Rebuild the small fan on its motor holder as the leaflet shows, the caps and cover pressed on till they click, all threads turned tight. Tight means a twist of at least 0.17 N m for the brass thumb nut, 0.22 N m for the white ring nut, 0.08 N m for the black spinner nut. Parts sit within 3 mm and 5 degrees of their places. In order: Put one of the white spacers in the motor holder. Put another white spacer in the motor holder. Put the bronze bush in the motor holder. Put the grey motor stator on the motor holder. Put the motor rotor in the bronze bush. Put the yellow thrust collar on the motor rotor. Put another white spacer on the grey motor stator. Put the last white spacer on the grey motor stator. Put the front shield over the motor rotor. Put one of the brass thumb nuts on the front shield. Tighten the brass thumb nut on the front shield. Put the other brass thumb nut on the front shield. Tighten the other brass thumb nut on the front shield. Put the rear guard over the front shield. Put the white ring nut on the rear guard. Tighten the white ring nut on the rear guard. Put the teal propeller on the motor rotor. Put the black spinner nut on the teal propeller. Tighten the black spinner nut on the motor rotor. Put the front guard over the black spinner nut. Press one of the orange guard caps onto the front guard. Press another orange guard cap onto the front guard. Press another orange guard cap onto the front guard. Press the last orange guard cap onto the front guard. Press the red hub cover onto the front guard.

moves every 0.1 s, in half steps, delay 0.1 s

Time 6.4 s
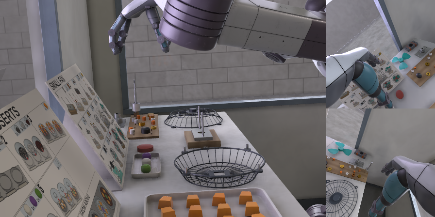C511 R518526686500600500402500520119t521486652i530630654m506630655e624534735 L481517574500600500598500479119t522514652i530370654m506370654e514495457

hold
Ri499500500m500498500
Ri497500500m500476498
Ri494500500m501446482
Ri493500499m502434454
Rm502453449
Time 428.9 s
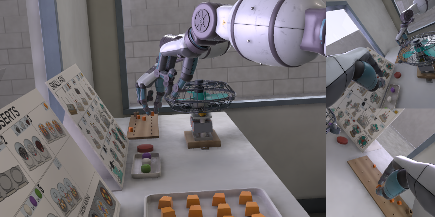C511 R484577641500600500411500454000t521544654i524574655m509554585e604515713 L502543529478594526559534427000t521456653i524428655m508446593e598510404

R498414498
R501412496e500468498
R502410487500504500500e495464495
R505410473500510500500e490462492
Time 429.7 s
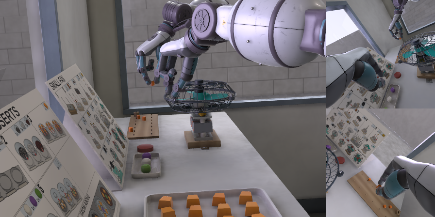C511 R487547629500600501406500467000t521544654i524574655m509554585e602504711 L502543529478594526559534427000t521456653i524428655m508446593e598511404

R526478394500538500500
R524476394500538500500
R526476394500538500500e439462442
R526474394500538500500e435456432
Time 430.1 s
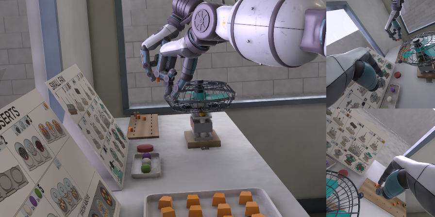C511 R494541606500600500400500496000t521544654i524574655m509554585e590495700 L502543529478594526559534427000t521456653i524428655m508446593e598510404

R528474394502538500500e434450422
R526476394502538500500e432452414
R526476394502538500500e433456408
R526476394500538500500e434458398
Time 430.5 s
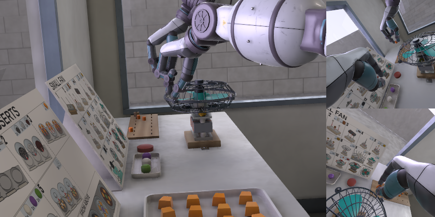C511 R499536585500600500403500522000t521544654i524574655m509554585e577486684 L502543529478594526559534427000t521456653i524428655m508446593e598510404

R526482394500536500500e437464393
R525494398502534500500e443468394
R520522415502530498500e451484407
R514546439502522498500
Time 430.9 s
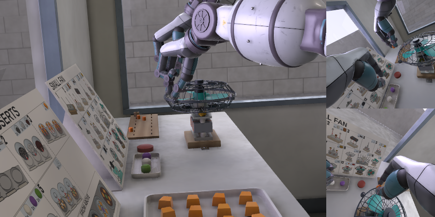C511 R504535565500600500411500545000t521544654i524574655m509554585e566480663 L502543529478594526559534427000t521456653i524428655m508446593e598510404

R508560466500512498500
R504556487500506500500
R502534498
R502514500
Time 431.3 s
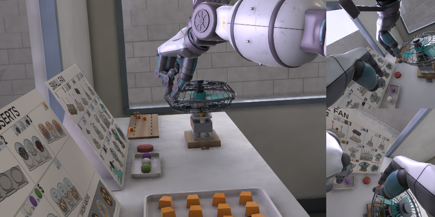C511 R505545561500600500414500551000t521544654i524574655m509554585e562484658 L502543529478594526559534427000t521456653i524428655m508446593e598510404

hold
hold
hold
R500502500
R500506500
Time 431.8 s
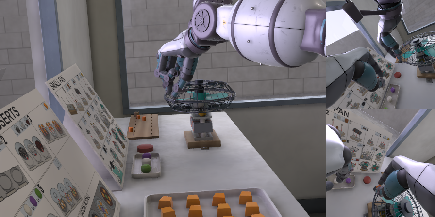C511 R506546561500600500414500550000t521544654i524574655m509554585e562485658 L502543529478594526559534427000t521456653i524428655m508446593e598510404

R500508500
R498508500
R498508500
R500508500
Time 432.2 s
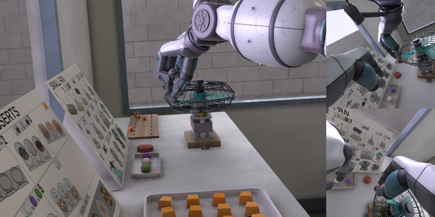C511 R505547561500600500414500550000t521544654i524574655m509554585e561486658 L502543529478594526559534427000t521456653i524428655m508446593e598510404

hold
R500502500
hold
hold
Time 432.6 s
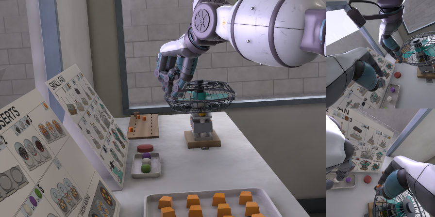C511 R506548561500600500414500550000t521544654i524574655m509554585e561486658 L502543529478594526559534427000t521456653i524428655m508446593e598510404

R500504500
R500506500
R500506500
hold
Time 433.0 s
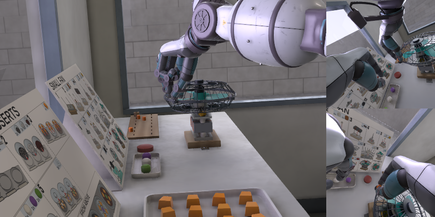C511 R506549561500600500414500550000t521544654i524574655m509554585e561487658 L502543529478594526559534427000t521456653i524428655m508446593e598510404

hold
hold
Rt501502499i500498499
Rt499500500i500499500
Rt500499500i500501500
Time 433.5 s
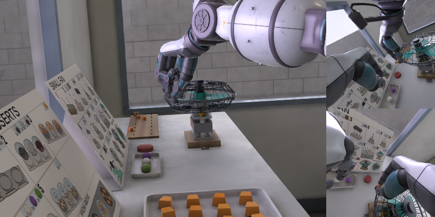C511 R506549561500600500414500550001t522543654i524574655m509554585e561487658 L502543529478594526559534427000t521456653i524428655m508446593e598510404

Ri500501500
Rt500499500i500501500
Rt500499500i500502500
Rt500495500i499505500
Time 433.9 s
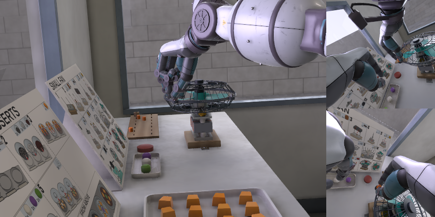C511 R505549561500600500414500550003t521542654i524575655m509554585e561487658 L502543529478594526559534427000t521456653i524428655m508446593e598510404

Rt500494500m500500503
Rt500496500i499502500m500499504
Rm500499505
Rm500500503
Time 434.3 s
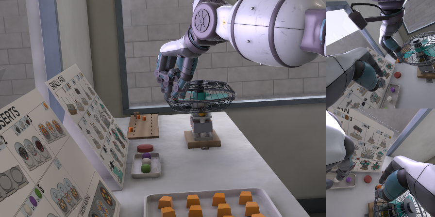C511 R505549561500600500414500550010t521537654i523580655m509554588e561487658 L502543529478594526559534427000t521456653i524428655m508446593e598510404

Rm500500503
R500494500m500501502e502492500
R500480500m500501502e504484497
R498470498e506478499
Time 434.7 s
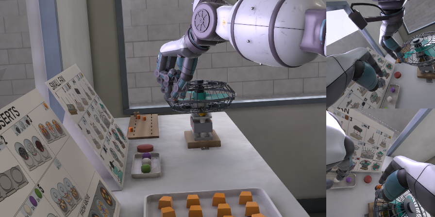C511 R505548561500600500414500550010t521537654i523579655m509554592e562485658 L502543529478594526559534427000t521456653i524428655m508446593e598510404

R500470498e504486499
R500480498e502492498
R500490500
hold
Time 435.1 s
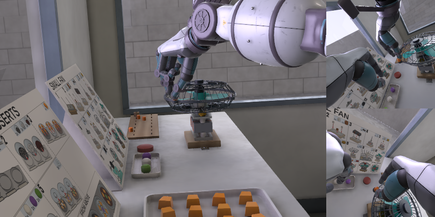C511 R505543561500600500414500550010t521537654i523579655m509554593e562483658 L502543529478594526559534427000t521456653i524428655m508446593e598510404

hold
hold
Rt500506500i500495500
Rt500507500i501494500
Rt500507500i501493500
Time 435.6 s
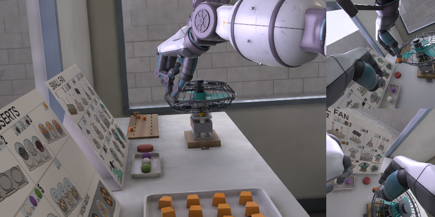C511 R505543561500600500414500550006t521539654i523577655m509555593e562483658 L502543529478594526559534427000t521456653i524428655m508446593e598510404

Rt500507500i501493500
Rt500506500i501494500
Rt500506499i501493499
R500506500
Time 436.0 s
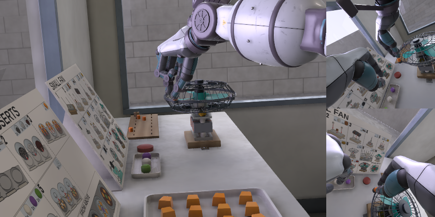C511 R505543561500600500414500550000t521548654i525568655m509555593e562483658 L502543529478594526559534427000t521456653i524428655m508446593e598510404

R500516500t501511496i502489496m500500497
R500524502t501512496i502488496m500499496
R498524502t500504499i500496499m500500496
R500520500t500502499i500498499m500500496
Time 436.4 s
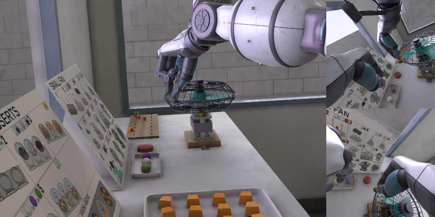C511 R505547561500600500414500550000t521550653i525566655m509554589e562486658 L502543529478594526559534427000t521456653i524428655m508446593e598510404

R500518500m500500496
R500518500t502510496i502490496
R500518500t503519493i504482493m500500497
R500506500t503523491i504477490m500500497
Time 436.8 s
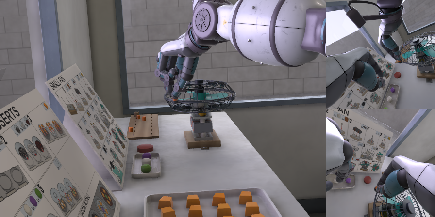C511 R505548561500600500414500550000t521551652i526565654m509554585e561486658 L503543529478594526559534427000t521456653i524428655m508446593e598510404

R500492500m500500496e504486499
R498478498
R500466498t503521492m500501497
R502470500i502479491
